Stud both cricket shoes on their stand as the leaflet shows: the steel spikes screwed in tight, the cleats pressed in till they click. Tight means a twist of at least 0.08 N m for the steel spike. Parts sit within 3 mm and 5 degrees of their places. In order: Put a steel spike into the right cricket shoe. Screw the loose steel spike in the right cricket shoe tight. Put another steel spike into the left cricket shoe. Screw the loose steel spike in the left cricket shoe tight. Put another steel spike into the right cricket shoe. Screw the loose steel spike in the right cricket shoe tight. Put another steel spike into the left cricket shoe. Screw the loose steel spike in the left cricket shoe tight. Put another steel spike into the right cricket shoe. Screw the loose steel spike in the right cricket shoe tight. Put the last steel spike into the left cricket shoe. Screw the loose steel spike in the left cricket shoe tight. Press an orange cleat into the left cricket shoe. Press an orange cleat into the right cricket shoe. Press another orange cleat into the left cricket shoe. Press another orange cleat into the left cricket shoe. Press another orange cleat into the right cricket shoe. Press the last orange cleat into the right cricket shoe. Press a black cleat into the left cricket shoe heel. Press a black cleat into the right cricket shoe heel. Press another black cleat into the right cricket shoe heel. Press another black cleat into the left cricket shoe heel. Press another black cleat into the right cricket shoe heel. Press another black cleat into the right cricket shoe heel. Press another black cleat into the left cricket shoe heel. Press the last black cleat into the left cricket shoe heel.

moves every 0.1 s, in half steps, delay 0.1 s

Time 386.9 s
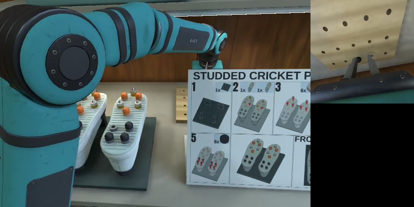C534 R549604444503595530400500509031

R513498515502500500500
R505498506
hold
hold
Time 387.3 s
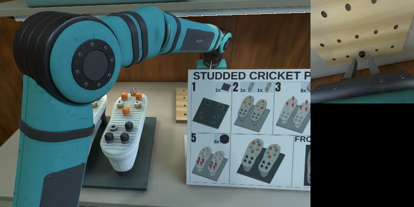C534 R553604449503595531400500509031

hold
hold
hold
R496494496
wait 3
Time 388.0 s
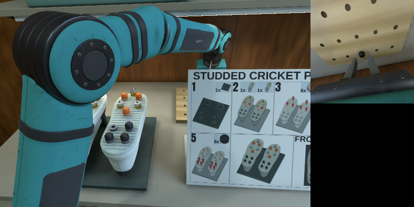C534 R552604448503595531400500509031

R500506502
R500516504
R501522506
R499520506
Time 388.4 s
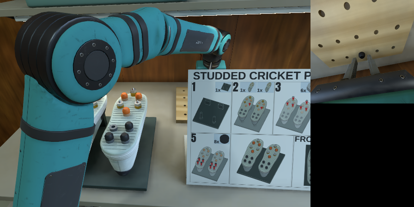C534 R552606449503595531400500509031

R498512504
R498508502
hold
R500500500
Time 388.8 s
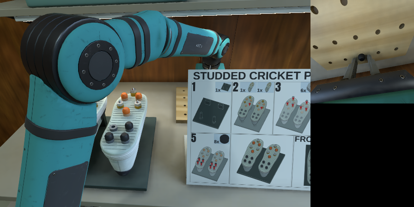C534 R552609450503595531400500509031

R500498498500500500478
hold
hold
hold
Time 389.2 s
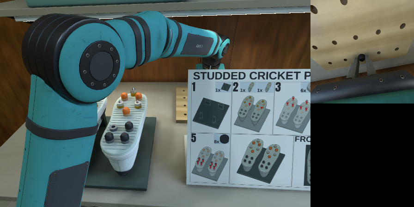C534 R553610450503595531400500509020

R498494498
R498484498
R498472498
R498474498
hold
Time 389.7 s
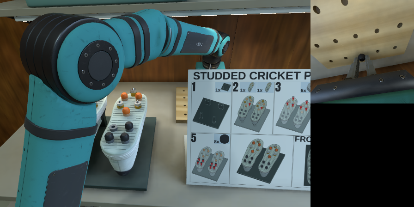C534 R552607450503595531400500509020

hold
hold
R491492489
R480488478
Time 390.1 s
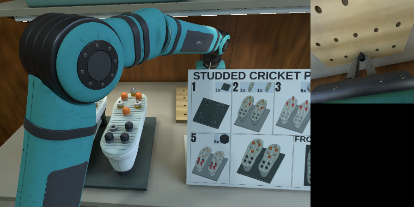C534 R552606450503595531400500509020

R460478457502500500500
R444472439502500498500
R429464422
R420462415502502498500
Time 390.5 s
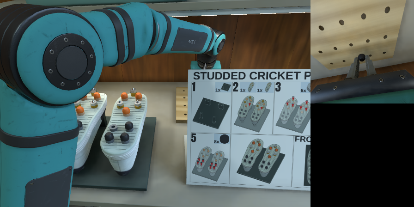C534 R544603442504595532400501509020

R416460411
R415456412
R417452412
R417448412
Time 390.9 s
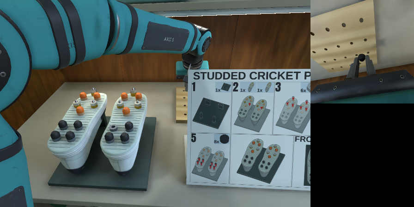C534 R529595425505594533401502510020

R419444412498500500500
R423442411496500500500
R427442411
R428442409498500502500
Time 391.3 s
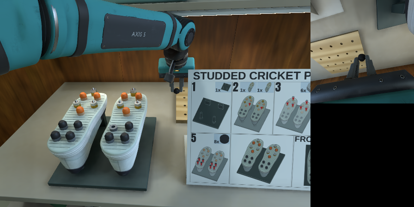C534 R514585409505595532401502510020

R428444405
R428444405498500502500
R428448403
R428454403498500502500
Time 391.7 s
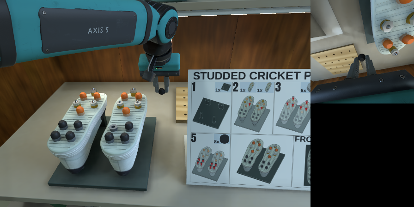C534 R500575391504595531401501510020

R423464401
R421476402500498502500
R417486402
R418496402
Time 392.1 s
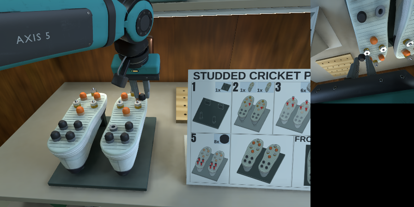C534 R486569373503595531400500510020

R425504409
R436510420
R454510440
R470508459
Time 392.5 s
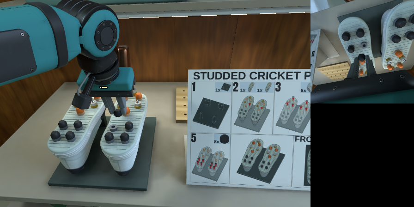C534 R472570356503595531400500509020

R486504477
hold
hold
hold
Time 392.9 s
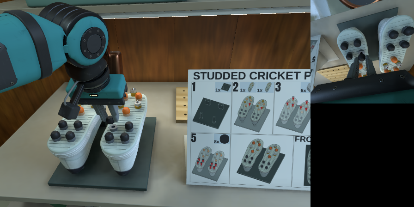C534 R469571352503595531400500509019

hold
hold
R502500500
hold
hold
R502498500
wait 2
R502504502
R503510506
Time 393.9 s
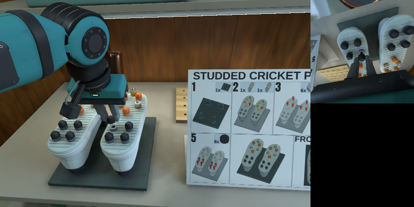C534 R469571353503595531400500509019

R501514508
R501512506
R500510502
R502508500
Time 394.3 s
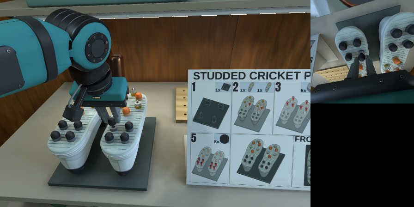C534 R469574354503595531400500509020

R502508500
R502508500
R500508500
R500508498
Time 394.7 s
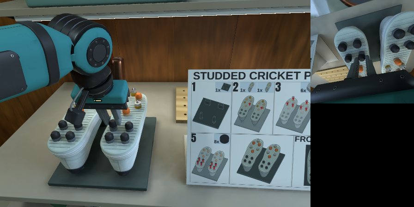C534 R469575354503595531400500509020

hold
R502504500
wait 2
R502508500
R502514500
R502520500
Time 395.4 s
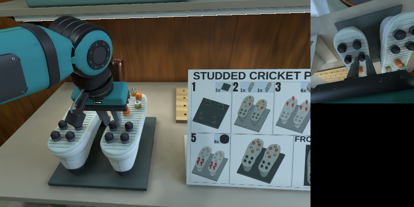C534 R469576354503595531400500509019

R502524500
hold
R502520500
R502514500
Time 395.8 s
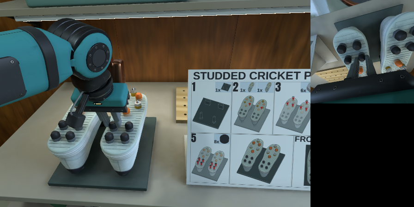C534 R469577354503595532400500509019

R502506500498498500504
R502500500
R502494500
hold
hold
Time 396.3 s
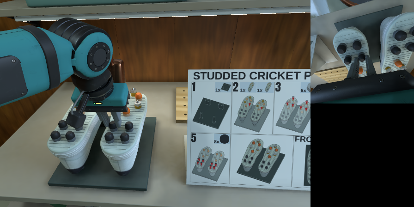C534 R469577354503595531400500509020

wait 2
R502492500500500500510
R502492500500500500507
R502490498
R502492496
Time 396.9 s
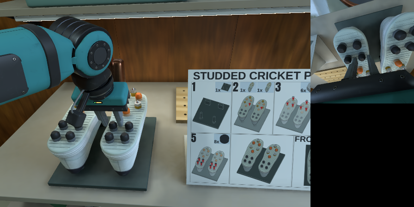C534 R469576354503595531400500509027

R499486494
R499478492500500500540
R493466493500500500540
R487456493498500500540
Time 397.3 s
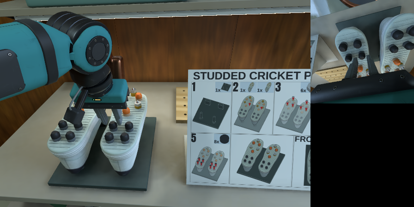C534 R469574353503595531400500509032

R474442496496500500536
R460432497496500500500
R450424500494500501500
R446422503494500501500
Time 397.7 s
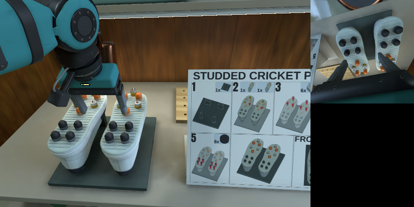C534 R465564353503596529400500509090

R452430504494500503500
R458440504494500503500
R470456503
R478470502
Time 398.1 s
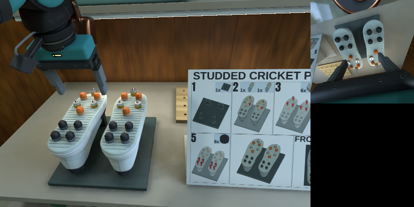C534 R455551353503597525400500509090

R490484499
R496494498
hold
hold
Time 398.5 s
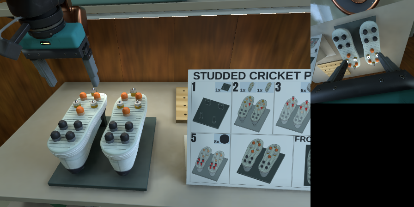C534 R452547353502597525400500509090

hold
hold
hold
hold
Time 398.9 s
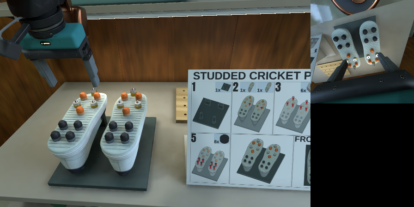C534 R452547353502597525400500509090

hold
hold
hold
hold
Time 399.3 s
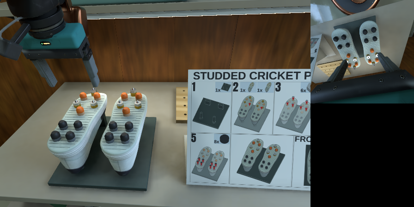C534 R452547353502597525400500509090

done
